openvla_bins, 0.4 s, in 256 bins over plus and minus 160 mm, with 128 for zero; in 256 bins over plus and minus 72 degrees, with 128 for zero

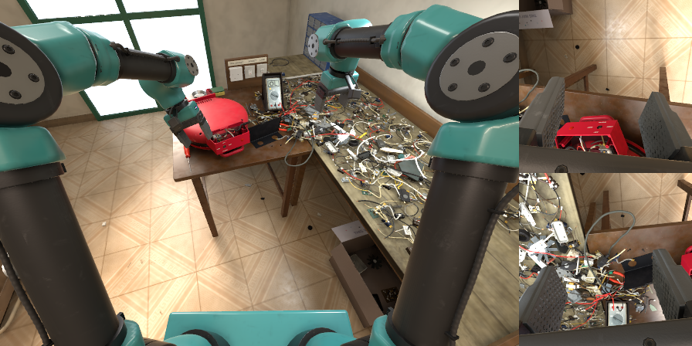R 234 -226 698, 0 61 79, -94 27 -21, 80. L -197 -111 683, 38 74 56, -93 30 23, 70. Camera 739, 0 -66 -75

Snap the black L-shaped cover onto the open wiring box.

66 112 180 135 102 95 217 119 121 172 129 157 83 190
